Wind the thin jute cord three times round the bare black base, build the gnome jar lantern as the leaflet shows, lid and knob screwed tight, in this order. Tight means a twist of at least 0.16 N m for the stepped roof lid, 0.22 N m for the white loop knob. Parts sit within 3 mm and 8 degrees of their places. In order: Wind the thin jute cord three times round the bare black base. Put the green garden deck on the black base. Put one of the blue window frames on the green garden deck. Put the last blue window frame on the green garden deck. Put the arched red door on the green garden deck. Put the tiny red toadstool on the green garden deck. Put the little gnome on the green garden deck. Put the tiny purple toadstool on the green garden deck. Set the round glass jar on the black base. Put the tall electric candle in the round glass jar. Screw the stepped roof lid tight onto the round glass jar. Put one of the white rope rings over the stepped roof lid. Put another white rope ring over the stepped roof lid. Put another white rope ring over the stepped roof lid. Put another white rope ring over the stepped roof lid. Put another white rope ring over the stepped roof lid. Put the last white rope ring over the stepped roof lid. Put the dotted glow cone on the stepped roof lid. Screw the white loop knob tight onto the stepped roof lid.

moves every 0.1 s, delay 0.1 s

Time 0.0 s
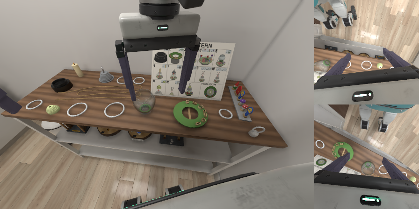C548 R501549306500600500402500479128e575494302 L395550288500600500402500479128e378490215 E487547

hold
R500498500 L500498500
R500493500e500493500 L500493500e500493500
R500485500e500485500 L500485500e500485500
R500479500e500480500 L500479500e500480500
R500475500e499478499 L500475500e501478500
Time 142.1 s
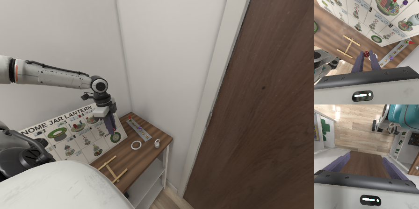C532 R594555220500600500424500565128e608513152 L441605351500600500500500600022e393508303 E540532

B461500500
B457500500
B454500500
B450500499
B446500499
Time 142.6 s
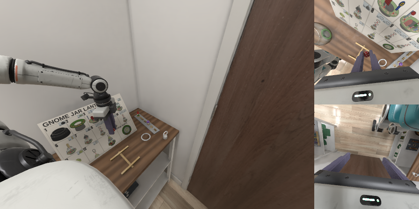C532 R594555220500600500424500565128e608513153 L441605351500600500500500600022e394508304 E540532

B443500500
B440500500
B438500499
B435500499
B433500500
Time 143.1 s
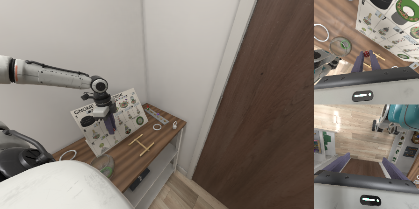C532 R594555220500600500424500565128e609513153 L441605351500600500500500600022e394508304 E540532

B431500500
B430500499
B428500499
B427500499
B426500500
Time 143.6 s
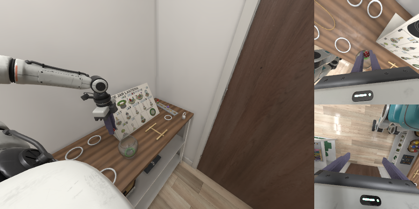C532 R594555220500600500424500565128e609513154 L440605351500600500500500600022e394508305 E540532

B426500500
B425500499
B426500499
B426500499
B427500500
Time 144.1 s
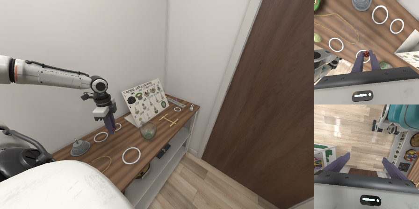C532 R594555221500600500424500565128e609513154 L441605351500600500500500600022e395508305 E540532

B428500500
B430500499
B431500499
B433500499
B435500500
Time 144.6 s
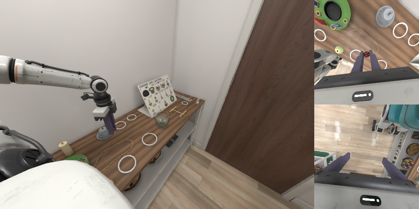C532 R594555220500600500424500565128e609513154 L441605351500600500500500600022e394508305 E540532

B438500500
B441500499
B444500499
B447500500
B450500500
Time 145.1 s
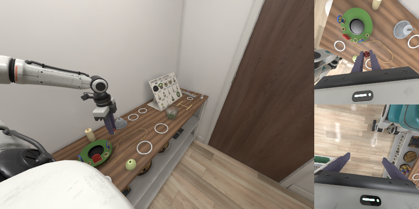C532 R594555221500600500424500565128e608513153 L441605351500600500500500600022e394508304 E540532

B454500499
B458500499
B462500500
B466500500
B470500500
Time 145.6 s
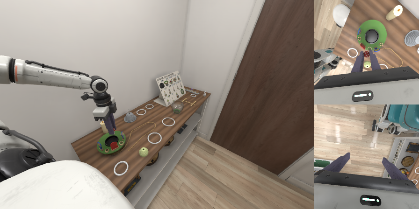C532 R594555221500600500424500565128e608513152 L441605351500600500500500600022e393508303 E540532

B475500500
B479500500
B484500500
B489500500
B494500500
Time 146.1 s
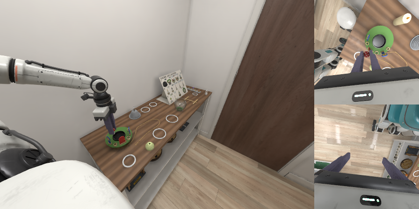C532 R594555221500600500424500565128e607513151 L441605351500600500500500600022e392508302 E540532

hold
hold
L496509505
L492517508
L493520507
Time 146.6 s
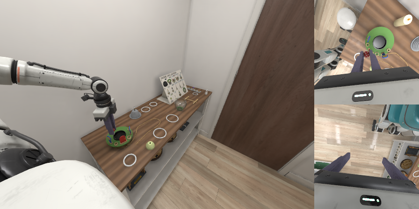C532 R594555221500600500424500565128e606513151 L439608352500600500500500600022e392509302 E540532

L496518504
L499511501
hold
hold
hold
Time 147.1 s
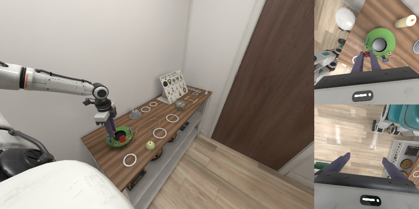C532 R594555220500600500424500565128e607513151 L438614354500600500500500600022e392512305 E540532

L500500501500499500500
hold
L500500500
hold
L500502500
L499514500500501500500
L499527499
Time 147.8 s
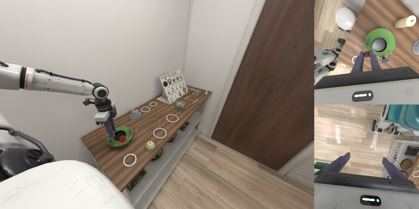C532 R594555220500600500424500565128e606513151 L438614354500600500500500600022e392512305 E540532

L500532500
L500529500
L500517500
hold
hold
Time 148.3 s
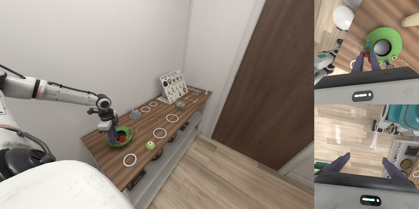C532 R594555220500600500424500565128e607513151 L438628353500600500501500600022e392520309 E540532

hold
hold
L500503500500500501500
L500506500
L500508500
L499509500
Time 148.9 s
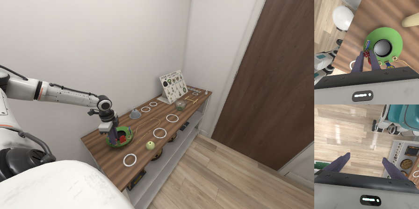C532 R594555220500600500424500565128e606513151 L438630354499600500500500600022e392521310 E540532

hold
L500502500
hold
hold
L500500500500500500515
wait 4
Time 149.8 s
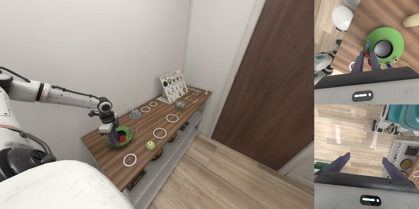C532 R594555220500600500424500565128e607513151 L437632354499600500500500600022e392522311 E540532

hold
L500494500
L500482500
L501471501
L500463502500501500500
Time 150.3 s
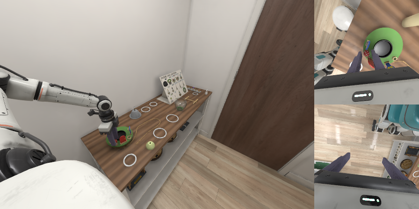C532 R594555220500600500424500565128e607513151 L438628353499600500500500600037e392520310 E540532

L501461511500506500497
L504462527500514500500
L505468535499517500500e503516512
L504476532499515500500e504519514
L503485522500510500500e503517511
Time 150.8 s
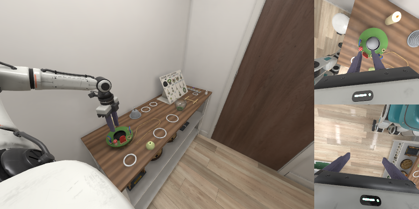C532 R594555220500600500424500565128e607513151 L439608363500600500517500598037e392518309 E540532

L501493510501505500500e501509505
hold
hold
hold
hold
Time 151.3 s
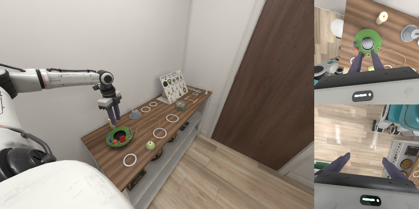C532 R594555221500600500424500565128e607513151 L440604369500600500527500596034e393523312 E540532

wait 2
B504500500
B509500500
L501501501 B513500500
B517500500
B522500500
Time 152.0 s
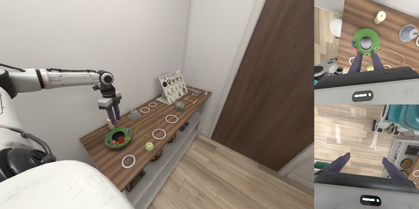C532 R594555220500600500424500565128e607513151 L440604369500600500527500596034e393523312 E540532

B526500500
B530500501
B534500501
B538500500
B542500500
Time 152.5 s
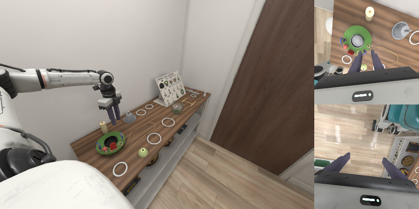C532 R594555221500600500424500565128e607513151 L440604369500600500527500596034e393523312 E540532

B546500500
B549500501
B552500501
B555500500
B558500500
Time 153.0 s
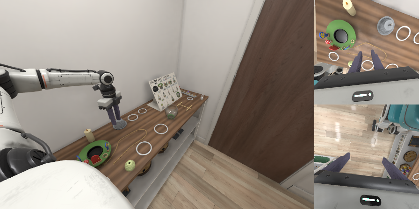C532 R594555221500600500424500565128e607513151 L440604369500600500527500596034e393523312 E540532

B561500501
B563500501
B566500500
B568500500
B569500501
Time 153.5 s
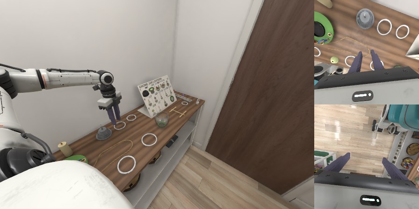C532 R594555221500600500424500565128e607513151 L440604369500600500527500596034e393523312 E540532

B571500501
B572500501
B573500501
B574500501
B575500500
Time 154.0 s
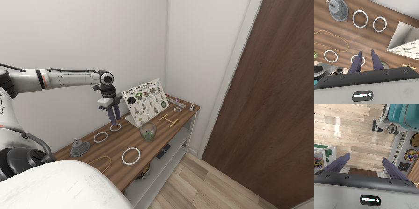C532 R594555220500600500424500565128e606513151 L440604369500600500527500596034e393523312 E540532

B575500500
B574500501
B574500501
B574500501
B573500500
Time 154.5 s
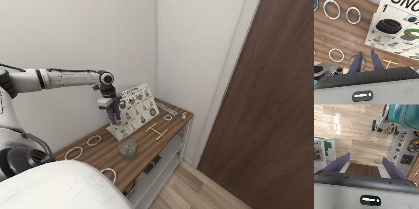C532 R594555220500600500424500565128e607513151 L440604369500600500527500596034e393523312 E540532

B572500500
B570500501
B569500501
B567500501
B565500500
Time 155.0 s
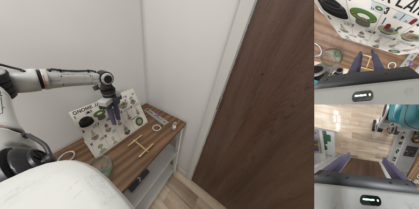C532 R594555220500600500424500565128e607513151 L440604369500600500527500596034e393523312 E540532

B562500500
B560500501
B557500501
B554500500
B551500500
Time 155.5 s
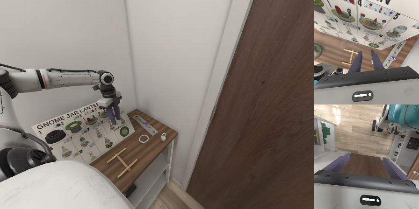C532 R594555220500600500424500565128e606513151 L440604369500600500527500596034e393523312 E540532

B548500501
B545500501
B541500500
B537500500
B532500500
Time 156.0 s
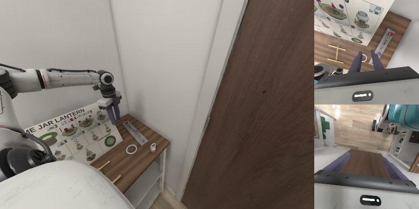C532 R594555220500600500424500565128e606513151 L440604369500600500527500596034e393523312 E540532

B528500500
B524500500
B521500501
B516500500
B512500500
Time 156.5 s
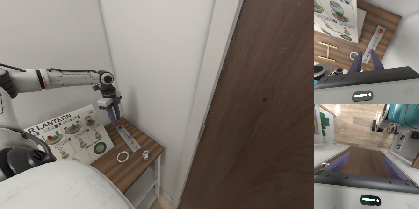C532 R594555220500600500424500565128e606513151 L440604369500600500527500596034e393523312 E540532

B507500500
hold
hold
hold
L493501512500508500500
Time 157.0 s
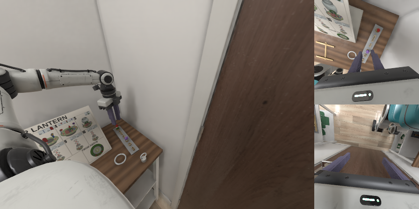C532 R594555220500600500424500565128e607513151 L440604369500600500527500596034e393523312 E540532

L487503525500516500500
L484504531500520500500
L482504531501520500500
L481505529501519500500
L482511529500519501500
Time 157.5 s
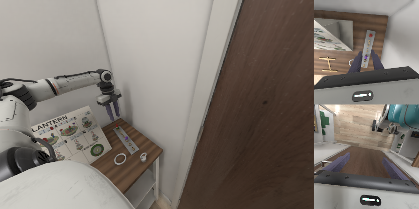C532 R594555220500600500424500565128e607513151 L433605381501600500552499585034e394539316 E540532

L485518531500520501500
L489526522501515501500
L495532511501507501500
L497532505
L499529502501501501500
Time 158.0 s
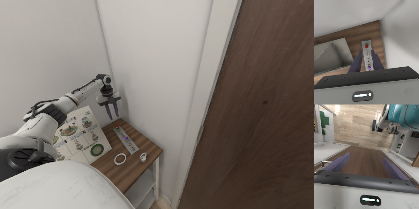C532 R594555220500600500424500565128e607513151 L426617393501600499574500568034e404558322 E540532

L500519501
hold
hold
hold
hold
